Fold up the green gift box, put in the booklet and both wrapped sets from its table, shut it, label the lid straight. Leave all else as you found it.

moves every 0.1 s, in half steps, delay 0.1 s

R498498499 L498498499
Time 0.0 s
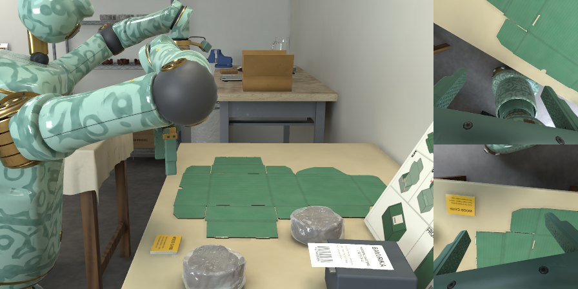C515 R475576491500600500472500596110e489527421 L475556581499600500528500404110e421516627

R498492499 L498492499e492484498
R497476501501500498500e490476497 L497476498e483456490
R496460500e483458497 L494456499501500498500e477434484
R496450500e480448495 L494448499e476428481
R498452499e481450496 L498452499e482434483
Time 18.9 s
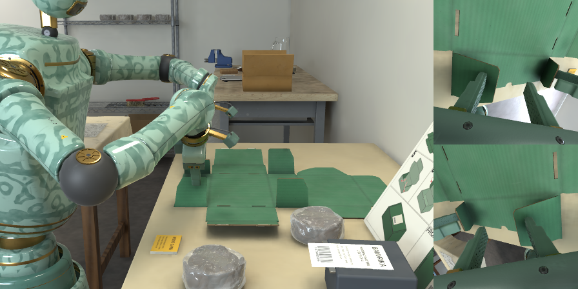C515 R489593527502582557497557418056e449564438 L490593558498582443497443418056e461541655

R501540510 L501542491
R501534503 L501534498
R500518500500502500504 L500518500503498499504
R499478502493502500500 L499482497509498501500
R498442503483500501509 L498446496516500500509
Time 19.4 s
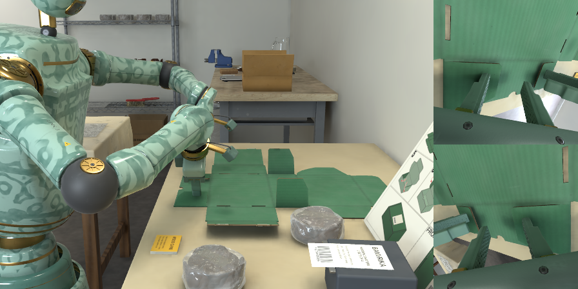C515 R489601531503582557497557418049e448568440 L490600555499582443497443418049e462545653

R499416502476498502500 L498416499523500500500
R498416496469494501507 L496414507532500498494
R515448486470468492500 L491448523532498493500
R537484480471436485507 L486486536529498490494
R547502479474420485500 L483506544529498487500
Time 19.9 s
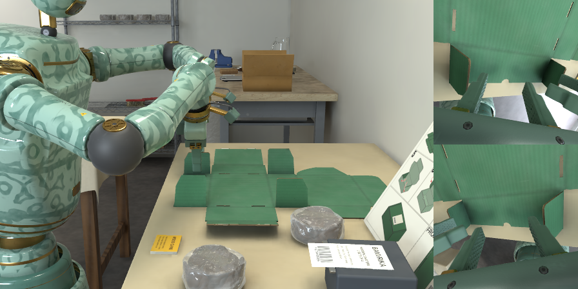C515 R490585529500592539505539408065e460551446 L489585557501593462497462408052e467528647

R547504479475418483506 L482506545528498484494
R548504477476420481500 L481506544528496484500
R551504477474418480507 L481506544530496485494
R554504476474418480500 L483506544529498487500
R550504478478424482500 L484504542526498487500
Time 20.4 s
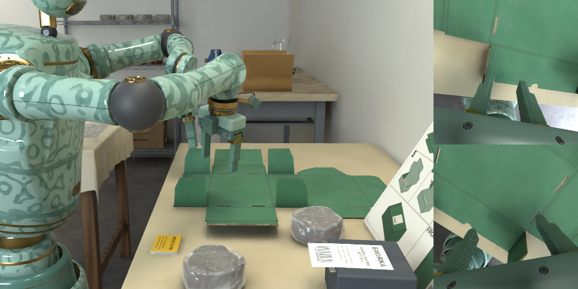C515 R504586523495599513572513432085e467535456 L485586569515598487496488401034e465519647

R531500486486452489500 L489502526517498491500
hold
R500500500498498499500 L497500501
hold
R501506505501496498500 L498502499500500500497
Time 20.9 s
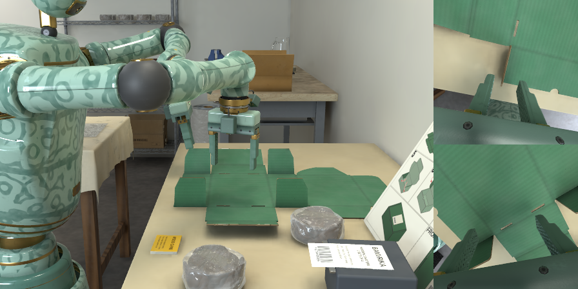C515 R511586520500600500592500462085e469529462 L483587575521598499497500400034e465515645

R510540522505478499500 L501512498
R518576541508458498500 L504522500
R521588547509454496500 L507528500
R518580541509462496500 L505528499500500500497
R507564523506478497500 L504528498
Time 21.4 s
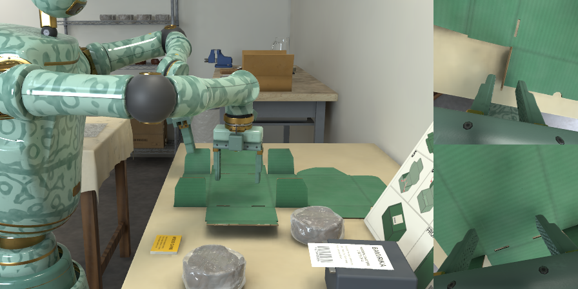C515 R514599527500600504599501485085e471537467 L483591575521598499497500400031e466518645

R502546508 L504526500500500500485
R500524500501498498500 L502516501
L502506501500500500487
hold
hold
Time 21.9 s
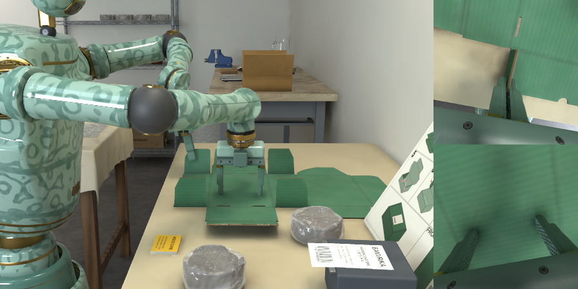C515 R515607530501600507600499494084e471542470 L484596574521598500497500400002e467522644

hold
L510492499500500507500
L522482499501500514505
L536476498500500519500
L549472496499498521500
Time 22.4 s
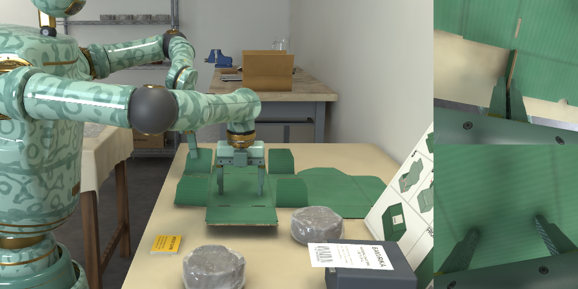C515 R516607530501600507600499494084e471542470 L486595574512599500496501400003e467521643

L559478495499498525505
L563486495500498528500
L566498495499498530500
L569512494501498531500
L564526494501498531500
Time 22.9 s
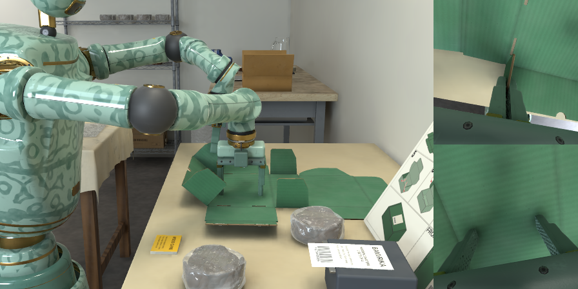C515 R516607530501600507600499494084e471542470 L500591574484599501496500400003e471522636

L557534494500498528500
L543538495500498523500
L531534495501496517500
L516524496499498509500
hold
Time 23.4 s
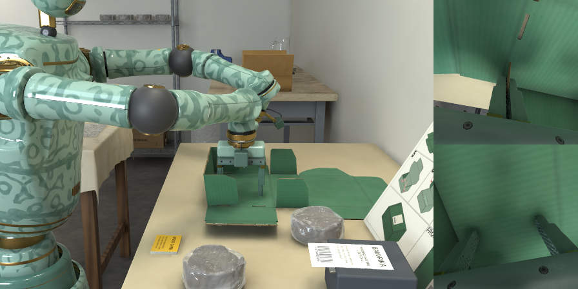C515 R516607530501600507600499494084e471542470 L511598574462592502496500400003e477532617

hold
hold
R496518500 L501500498500500500500
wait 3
L500500500500500500500
hold
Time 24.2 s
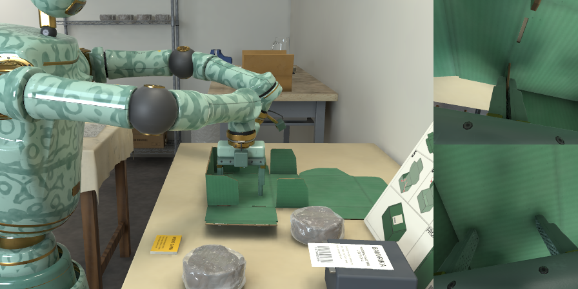C515 R516607530501600507600499494084e471542470 L512598574462592502495500400002e477533616

hold
hold
L501500498500500500526
hold
hold
hold
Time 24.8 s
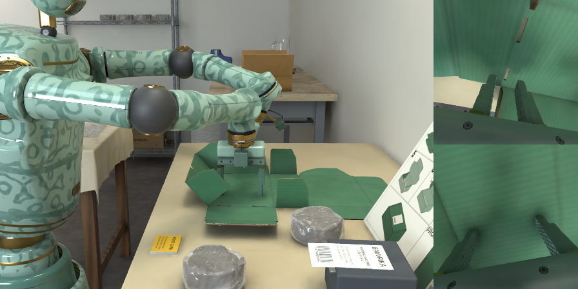C515 R516607530501600507600499494084e471542470 L512598574462593502495500400028e477532616

L500500500499500502504
L529498498499500486500
L574492497498502460500
L600486496498504448500
L604488497498504452500
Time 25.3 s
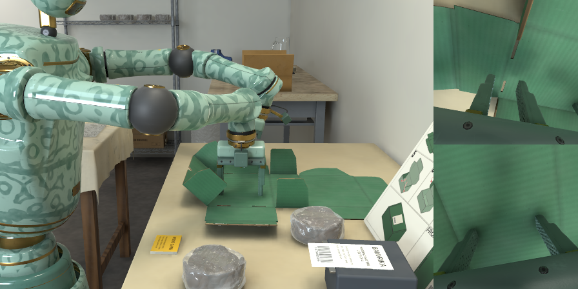C515 R516607530501600507600499494084e471542470 L521597573479598501494500400032e477532616

L599496494497502461500
L593502492498502471497
L579504493499500478500
L561506494500500484500
L550504497499500486500
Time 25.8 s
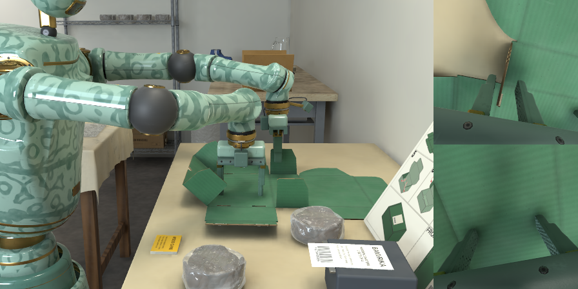C515 R516607530501600507600499494084e471542470 L544597572505600500493500400029e477534606

L546502497498500487500
L533502496499500490483e485518415
Le488510449
L504502498502500497487
L503500499501500498500
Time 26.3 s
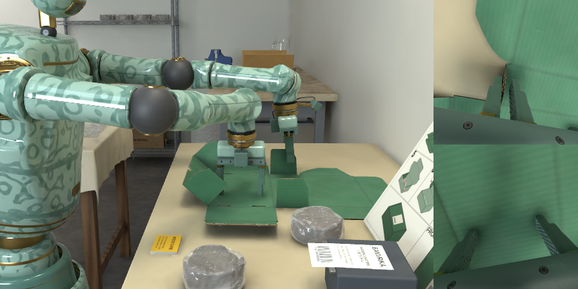C515 R516607530501600507600499494084e471542470 L551597571512599499493500400003e475538589

hold
hold
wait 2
L500494496499500497505e514482562
L492486498499500495500e520468604
L479482504498500496500e511462604
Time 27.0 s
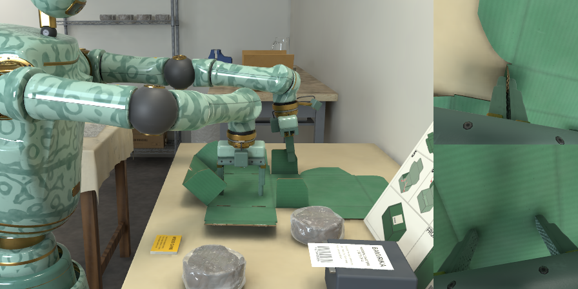C515 R516607530501600507600499494084e471542470 L552597571514599501493502400002e476537592

L464470502497502494500e503456597
L452470502498502492505e494450596
L441474502497502489500
L433486500497502489500
L428500499497502489500
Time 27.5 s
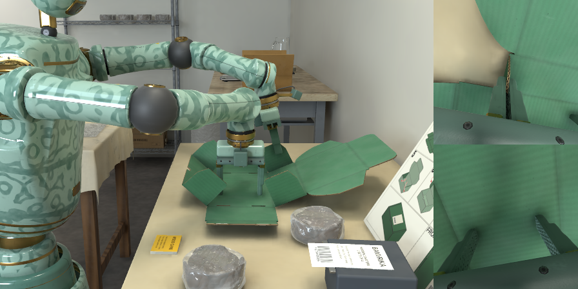C515 R515607530501600507600499496084e471542470 L541592573526597500494501400003e476526619

L427512498498502487500
L431526499497504489500
L441536498499504490500
L453540498499504495500
R499508497500504500496 L467538497499504497500
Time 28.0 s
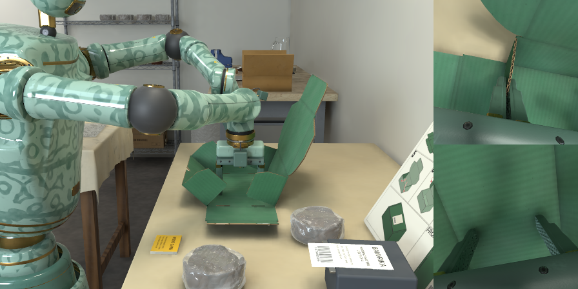C515 R515607530501600507600499496084e471542470 L526594573540592498494501400003e471520634

R494466494497506498500 L480528498
R490420489492506493496 L492518498501502503500
R483388485491506488496
R476394479491506488496
R464418458494504490496
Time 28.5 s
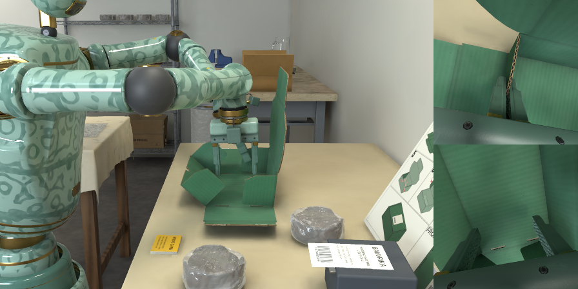C515 R512590528507600502599493492074e471532467 L522598573541591497493500400003e471521636

R452440436494502490496
R439458418497502489496
R440472420497502489496
R462486450499500495496
R485494482498500499496
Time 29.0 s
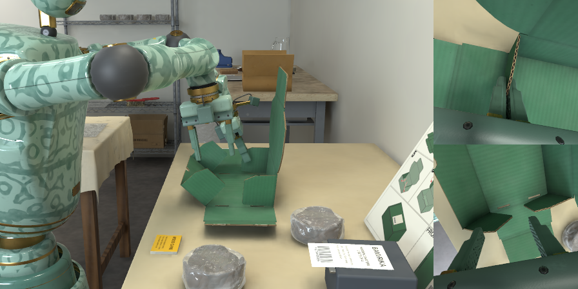C515 R499578511518598499598482491064e462522448 L522598573541591497493500400002e471522636

R497500498499500502496
R500500500499500502496
R500500500499500502496
hold
R498506499
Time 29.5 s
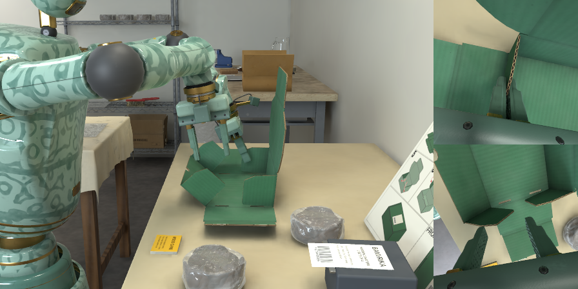C515 R499577510518598498598482491056e460522445 L522598573541591497493500400002e471522636

R500524496500494500500
R501540494500488500500
R503540495
R505528499
R519512500
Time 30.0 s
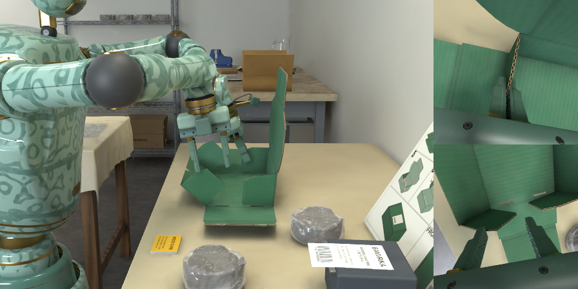C515 R499584509518598499598482497056e460525444 L522598573541591497493500400002e471521636

R536512498500500500500
R545514499
R545516499
R545520499
R542522499
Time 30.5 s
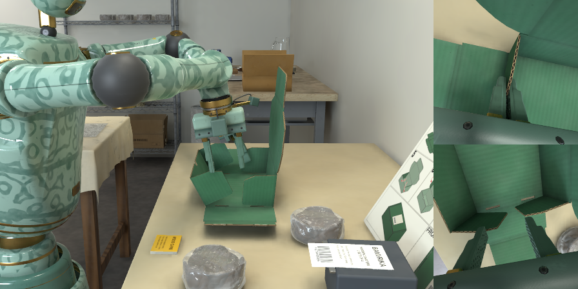C515 R508585509516599499599484497056e462526447 L522598573541591497493500400002e471522636

R538526499501500498500
R533526499
R519520500
R507514500
R500510500
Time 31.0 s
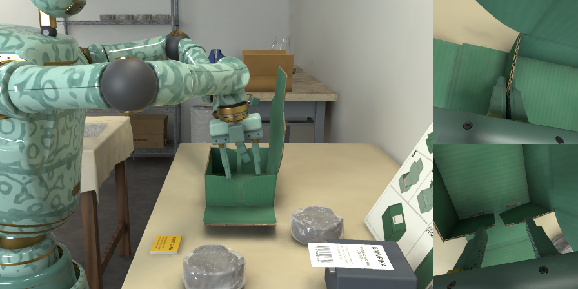C515 R516588509517599500599483497056e464528451 L522598573541591497493500400002e471522636

hold
R498512499499500502500 L501508498499502502490
R501522498500502516500
R501530498501502526500 L501508498501500503524
R503526499500502519500
